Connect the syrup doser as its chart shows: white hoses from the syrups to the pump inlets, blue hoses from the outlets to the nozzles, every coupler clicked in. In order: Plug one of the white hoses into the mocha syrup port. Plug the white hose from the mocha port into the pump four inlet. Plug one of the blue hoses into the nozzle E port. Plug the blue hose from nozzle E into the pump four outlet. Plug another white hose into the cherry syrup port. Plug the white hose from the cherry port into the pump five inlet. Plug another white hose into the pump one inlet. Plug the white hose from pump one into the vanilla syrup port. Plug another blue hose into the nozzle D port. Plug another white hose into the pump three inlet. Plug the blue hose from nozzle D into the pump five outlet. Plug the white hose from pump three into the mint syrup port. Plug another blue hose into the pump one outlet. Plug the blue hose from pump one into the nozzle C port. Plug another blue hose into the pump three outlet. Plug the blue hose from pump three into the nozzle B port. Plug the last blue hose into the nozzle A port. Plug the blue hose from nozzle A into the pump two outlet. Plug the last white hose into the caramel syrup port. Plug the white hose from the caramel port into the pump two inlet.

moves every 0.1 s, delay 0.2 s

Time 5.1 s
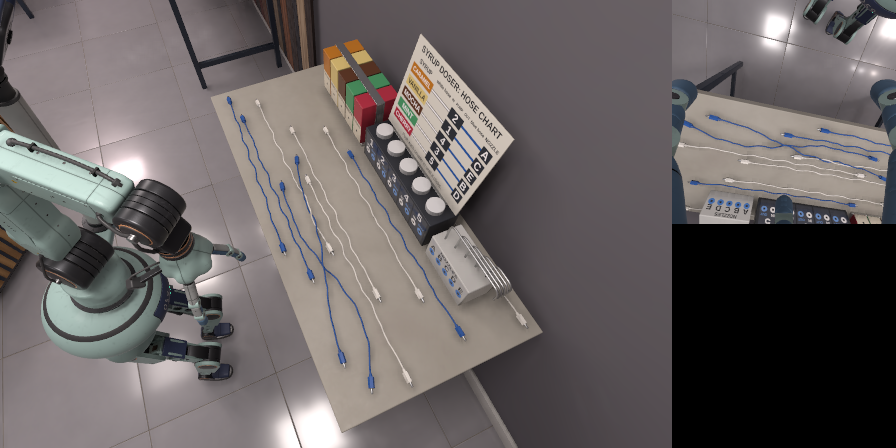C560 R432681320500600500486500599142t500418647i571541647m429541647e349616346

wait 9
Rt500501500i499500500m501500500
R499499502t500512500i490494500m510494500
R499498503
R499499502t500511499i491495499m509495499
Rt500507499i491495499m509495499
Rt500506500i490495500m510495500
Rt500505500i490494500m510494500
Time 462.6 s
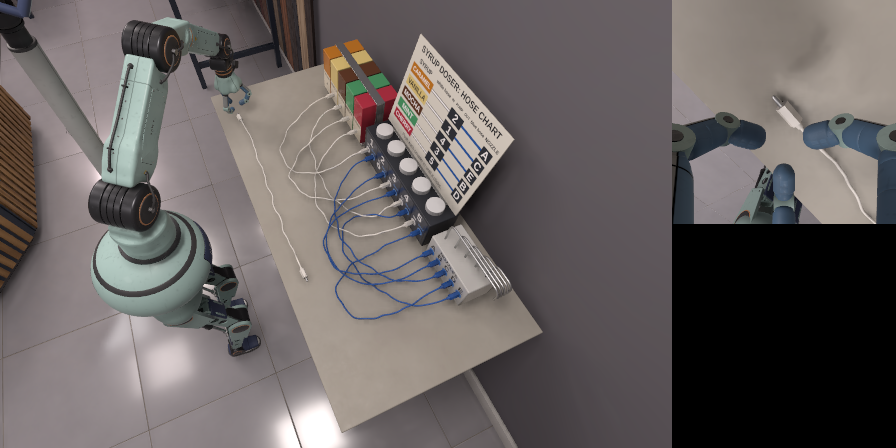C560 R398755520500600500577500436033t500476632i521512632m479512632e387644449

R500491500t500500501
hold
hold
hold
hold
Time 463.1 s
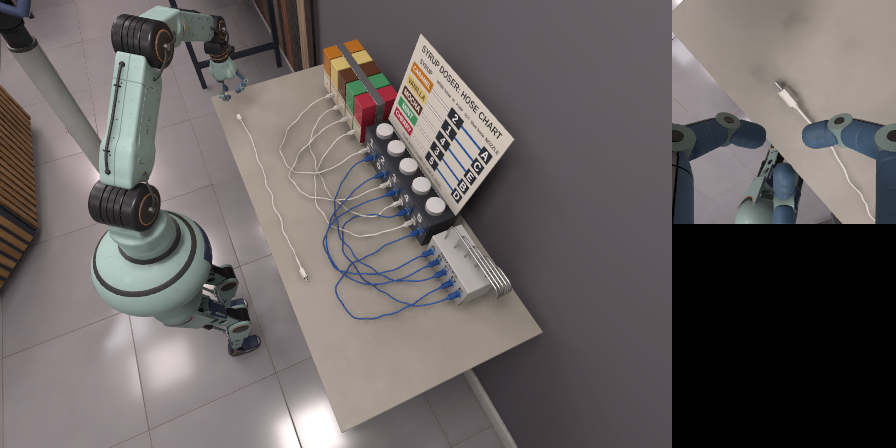C560 R398743520500600500577500436032t500476633i521512633m479512633e387639445

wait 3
R502501500
R507503501501498498500
R517506502504495494500
R527509503506490490500
R536511504508485486500
R540511506510480483500
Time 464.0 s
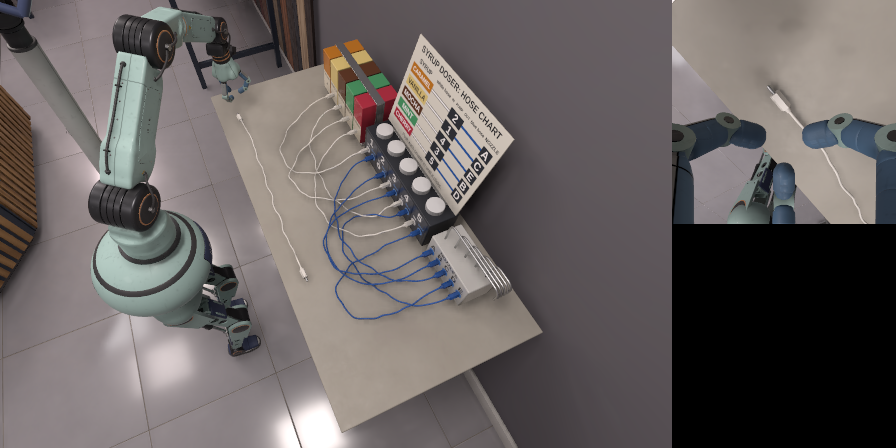C560 R402745521504600503579498439032t500476633i521512633m479512633e387639445

R539510508511475482500
R533509509512469482500
R523509509512463483500
R508508506511460486500
R496509501511458489500
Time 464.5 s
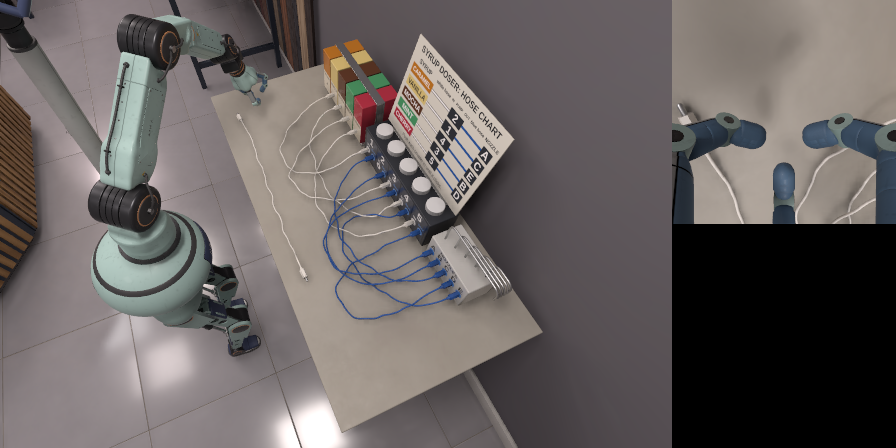C560 R422750526526593528595482474032t500476633i521512633m479512633e392637442

R489512492510458493500
R485514482508460497500
R481514473506463500500
R475513468504467503500
R473510467504472505500
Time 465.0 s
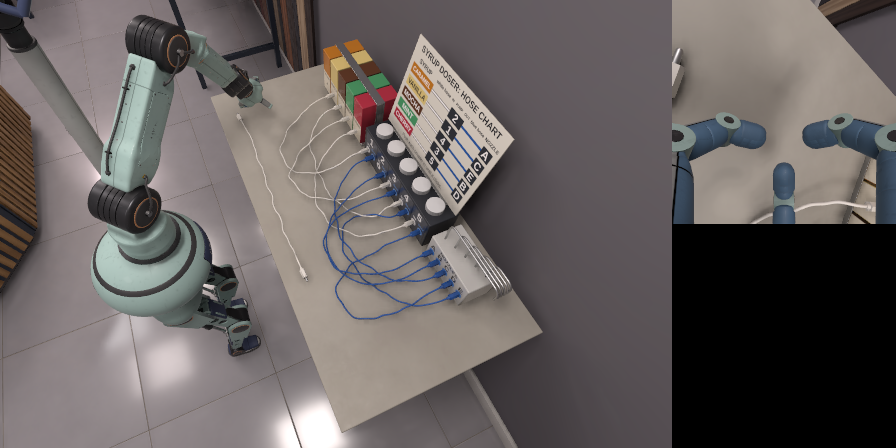C560 R420755525506581559585465539032t500476633i521512633m479512633e399636438

R476506470503477506500
R482504477502484505500
R489502486500491504500
R495501494500496502500
hold
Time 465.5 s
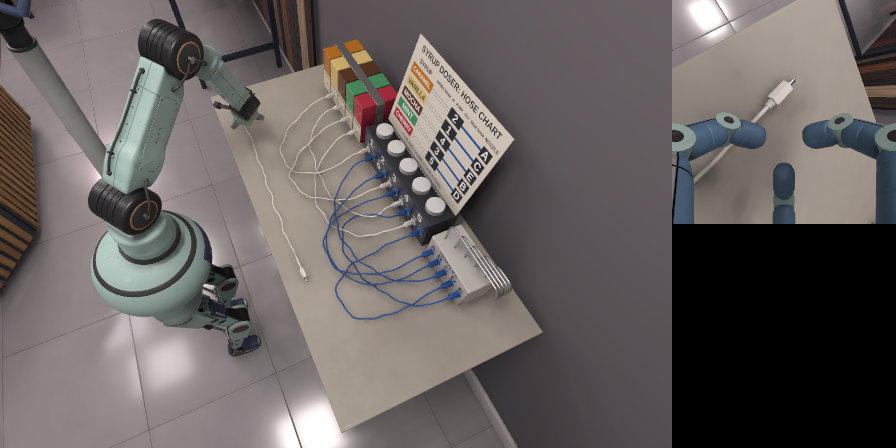C560 R407759509473576559561466571032t500476633i521512633m479512633e407636434

hold
hold
R497504507500499500500
R493507515
R489510521500499500500
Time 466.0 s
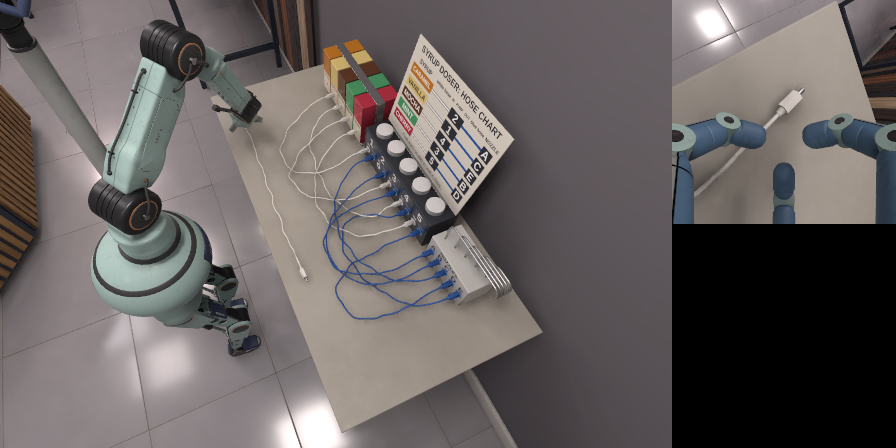C560 R406760508469575558559467574032t500476633i521512633m479512633e407636433

R488513523500498501500
R490516520
R492517515500499500500
R496516508
R498513502
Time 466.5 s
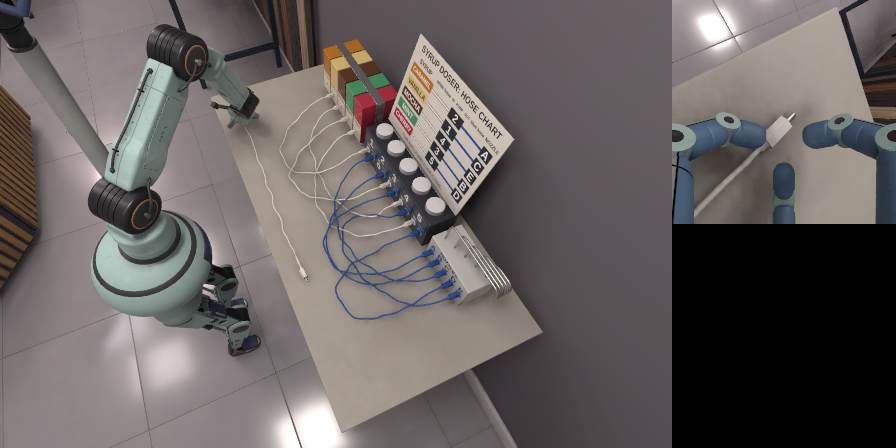C560 R400767518467575557557468575032t500476633i521512633m479512633e406643441

R500508500
R500504500t500506500i494497500m505497500
R501505501t500512501i489494500m511494500
R501505501i489493500
Rt500500499i497498498m502498499
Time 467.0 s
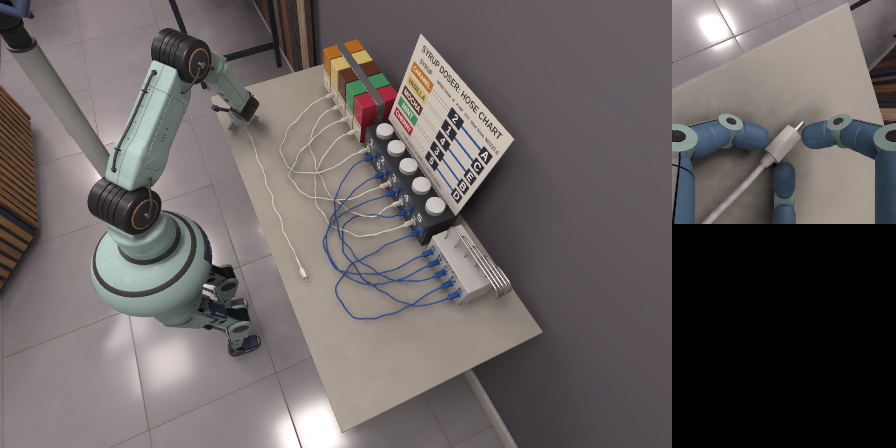C560 R399771519467575557557468576027t500480632i519511633m481511633e406647444

R500504501t500499497i498498496m503496496
Rt500500497i498499496m503495495
Rt500502499i496498497m505495496
Rm504495498
R500501500i498499500
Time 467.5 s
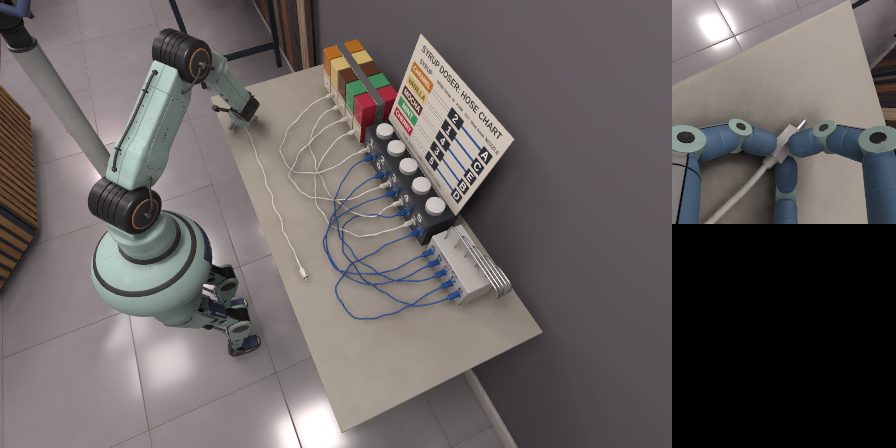C560 R399771519467575557557468576013t500485631i511506630m487510632e406648444

R501496500
R500489500
R500482500i501500501m502495498
R500479500t500501500i503501502m500496499
R500479500
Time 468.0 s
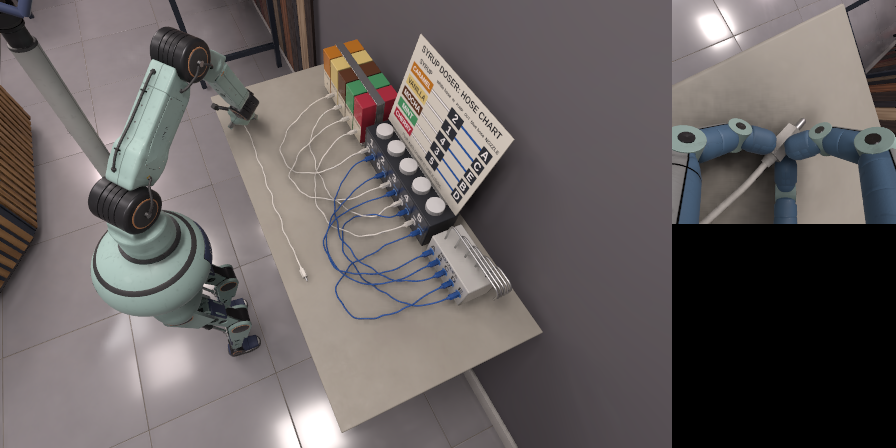C560 R399768519467575557557468576011t500485632i508505629m487509632e405646443

R500481500t500502499m501497499
R500489500
R500496500
hold
hold
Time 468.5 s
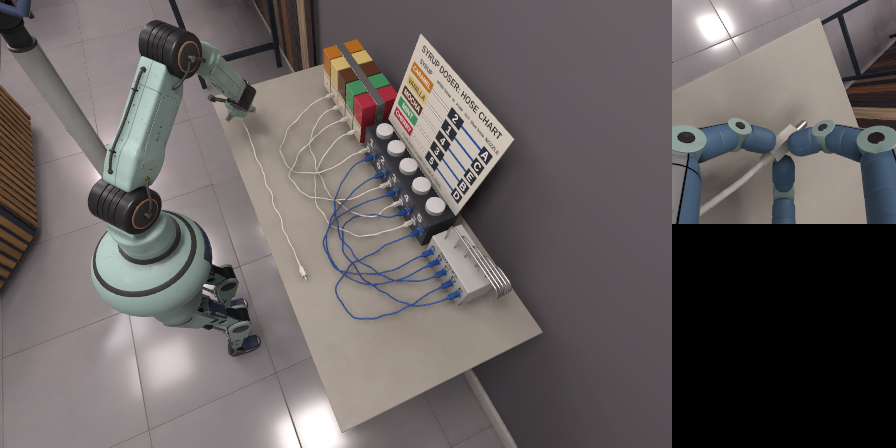C560 R399760519467575557557467576014t500484633i511506631m486508633e403640439

R511500504501502500500
R522499508502505501500i499500499m502498498
R526499510504510502500t500504498i498499499m503497498
R527499511505515502500
R523499509506517502500m504497498
R520499507507517502500t500504498i498499499m504496497
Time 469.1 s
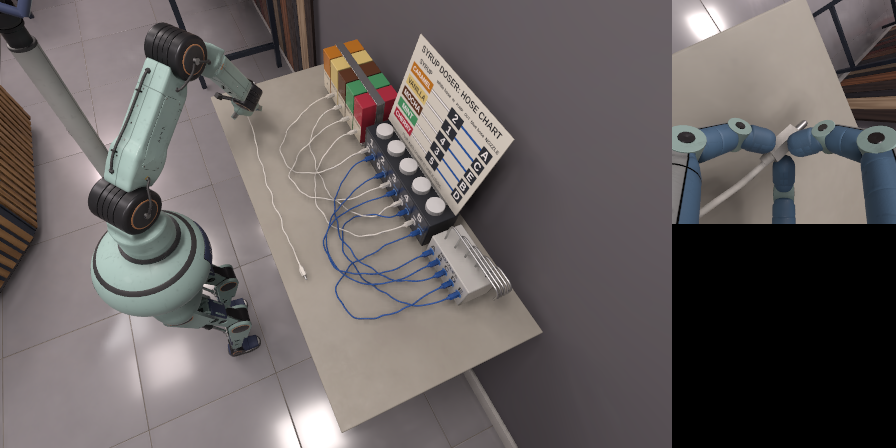C560 R407759522471573562563466570013t500484633i510506631m486508633e406641439

R518499507506517501500t500505497m505495496
R518499507506518501500i497499498m506494496
R518500507506518500500t500506496i497499498m507494495
R518500508505518499500i497498498m507493495
R518499508504518499500i499499499
